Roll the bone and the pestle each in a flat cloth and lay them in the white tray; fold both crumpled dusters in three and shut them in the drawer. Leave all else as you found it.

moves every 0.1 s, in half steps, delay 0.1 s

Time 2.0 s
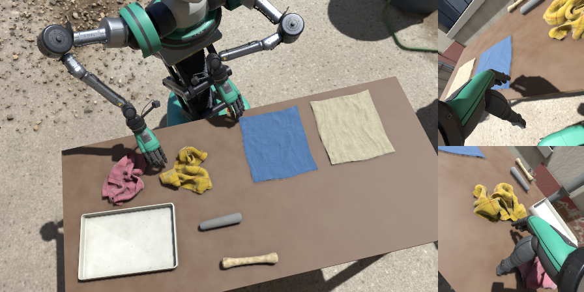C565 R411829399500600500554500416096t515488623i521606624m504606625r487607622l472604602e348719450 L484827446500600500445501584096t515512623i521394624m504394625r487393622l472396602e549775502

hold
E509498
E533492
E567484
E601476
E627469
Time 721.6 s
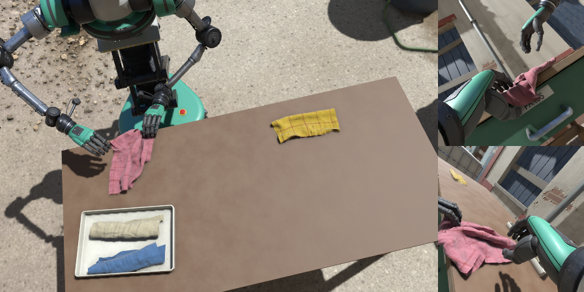C565 R360814398547584472572445458032t515524624i521571625m504570625r487571621l472573609e260765474 L397841425487547413507588547053t515488625i521420625m504419625r487419621l473417609e463816536

L499496506t500496500i500505500m500505500r500505500l500506500
L497496505t500496500i500505500m500505500r500505500l500506500
L497496505t500496500i500505500m500505500r500505500l500505500
L497496505t500496500i500505500m500505500r500505500l500505500
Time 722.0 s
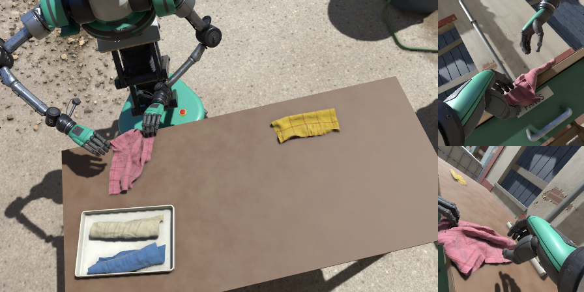C565 R361814398547584472572445458032t515524624i521571625m504570625r487571621l472573609e260765474 L397840426487547413507588547041t515482625i521426625m504426625r487425621l472424609e464816536

L498496508t500495500i500505500m500505500r500505500l500505500
L498494508t499495500i500505500m500505500r500505500l500505500
L498494508t499495500i500505500m500505500r500505500l500505500
L496494507t500494500i500505500m500505500r500505500l500505500
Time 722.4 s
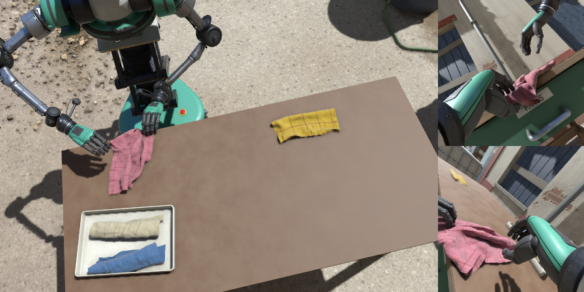C565 R361814398547584472572445458032t515524624i521571625m504570625r487571621l472573609e260765474 L397840427487547413507588547030t515477625i521432625m504432625r487431621l472430609e464815537

L496494507t500494500i500505500m500505500r500505500l500505500
L496494509t500494500i500505500m500505500r500505500l500505500
L498494510t500494500i500505500m500506500r500505500l500505500
L498494510t500494500i500505500m500506500r500505500l500505500
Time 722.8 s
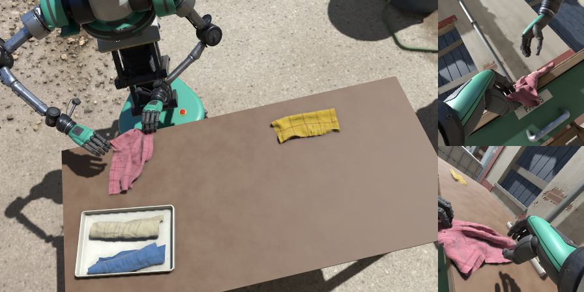C565 R361814398547584472572445458032t515524624i521571625m504570625r487571621l472573609e260765474 L396839429487547413507588547017t515470625i521438625m504438626r487437622l472437609e464815538

L498494510t500494500i500506500m500506500r500505500l500505500
L496496509t500494500i500506500m500506500r500505500l500505500
L496496509t500494499i500506499m500507499r500505500l500505500
L496496509t500494500i500506500m500507499r500505500l500505500
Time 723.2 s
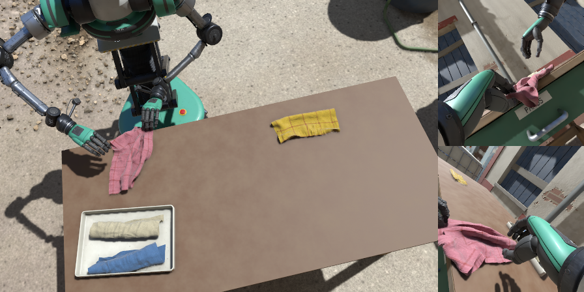C565 R361814398547584472572445458032t515524624i521571625m504570625r487571621l472573609e260765474 L395838431487547413507588547004t515463625i521445626m504443627r487444622l472443609e464815540

L498498510t500494500i500505500m500508499r500505500l501505500
L498498508t500492499i500506498m500507499r500505500l501505500
L498498508t500493498i500505498m500502498r500506500
L496498507t501488496i499508497m500504497
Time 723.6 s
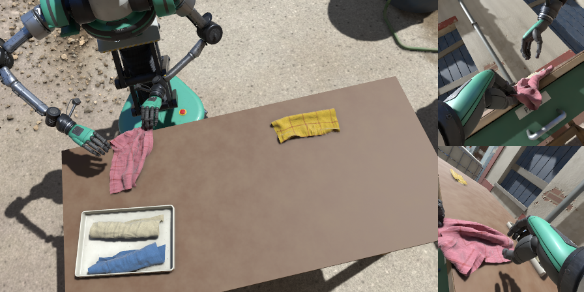C565 R361814398547584472572445458032t515524624i521571625m504570625r487571621l472573609e260765474 L395837433487547413507588547000t515462626i522447626m504449627r487450622l473449609e465815541

Lt501484494i499510497m501505497l500501500
Lt501482493i498512496m501506497
hold
hold
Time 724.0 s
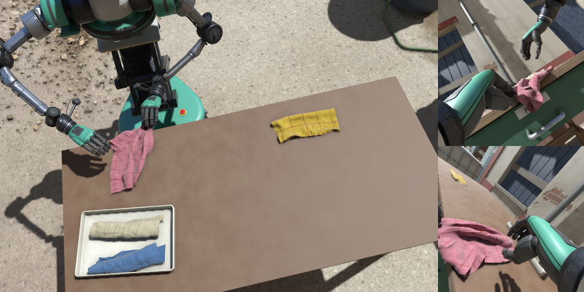C565 R361814398547584472572445458032t515524624i521571625m504570625r487571621l472573609e260765474 L394837433487547413507588547000t515462626i521449626m504449626r487453622l473451609e465815541

Lt502481494
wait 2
L502494500
L502488500502500500500
L502476500504500499500
L502466500509500498500
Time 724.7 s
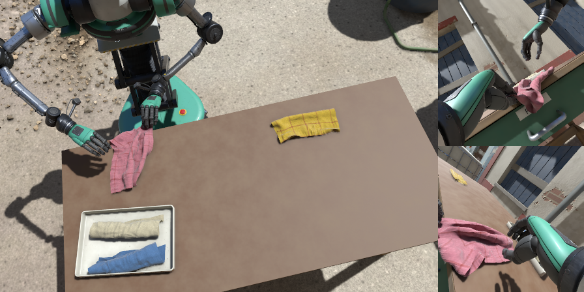C565 R361814398547584472572445458032t515524624i521571625m504570625r487571621l472573609e260765474 L395836433487548413507588548000t515462626i520448626m504449626r487453622l473451609e465815541

L504456499511500498500
L504450499513500499500
L506440499516498499500e517490497
L509432498519498498500e521486486
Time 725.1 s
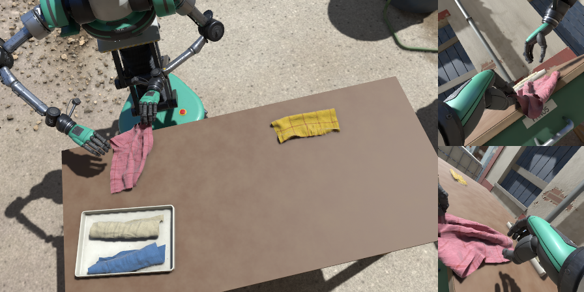C565 R361814398547584472572445458032t515524624i521571625m504570625r487571621l472573609e260765474 L395827433488555417508583554000t515462626i520448626m504449626r487454622l473451609e467814543

L511426496521498496500e526482473
L513424495521498496500e527480461
L513422497523498497500
L513422497525498497500
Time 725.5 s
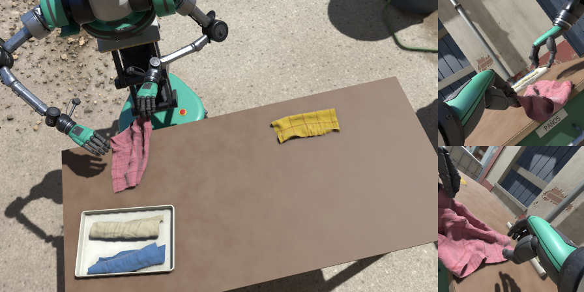C565 R361814398547584472572445458032t515524624i521571625m504570625r487571621l472573609e260765474 L398813433490567426508575566000t515462626i520448626m504449626r487454622l473451609e471810538

L513422497525500497500
L513422495525500497500
L513422495525498497500
L514424493523498497500e497476420
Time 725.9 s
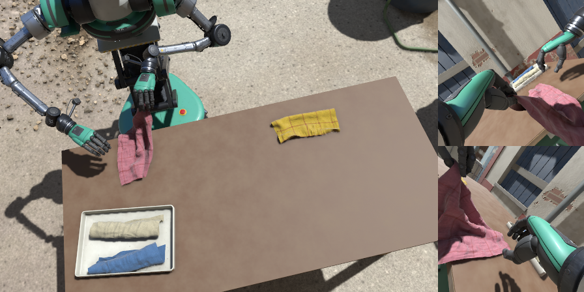C565 R361814398547584472572445458032t515524624i521571625m504570625r487571621l472573609e260765474 L401797433492579439509562578000t515462626i520448626m504449626r487454622l473451609e474806526

L516428491519498496500e496472423
L519432490517498497500e494470431
L519434488515498499500
L522434484513498499500
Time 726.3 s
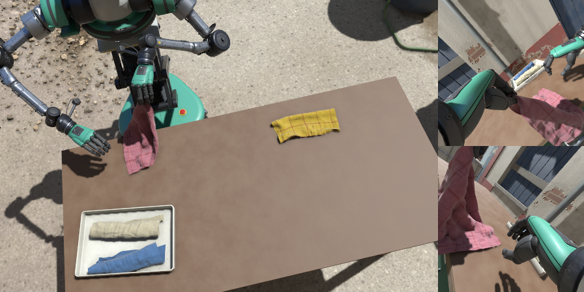C565 R360814398547584472572445458032t515524624i521571625m504570625r487571621l472573609e260765474 L404783431495586449509551586000t515462626i520448626m504449626r487454622l473451609e473801511

L522436482511498498500
L522438482510496500500
L521444486508496500500
L519450488508498500500
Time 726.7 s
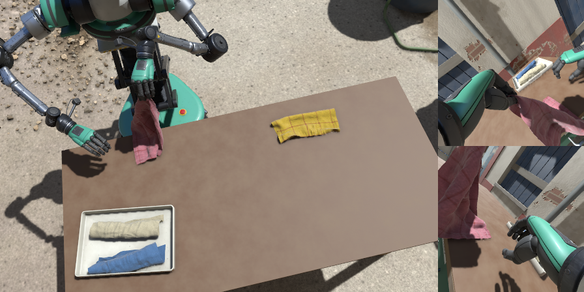C565 R361814398547584472572445458032t515524624i521571625m504570625r487571621l472573609e260765474 L409771428496590456508544589000t515462626i520448626m504449626r487454622l473451609e471795500

L512464490
L507478495504500499500
L504490499
hold
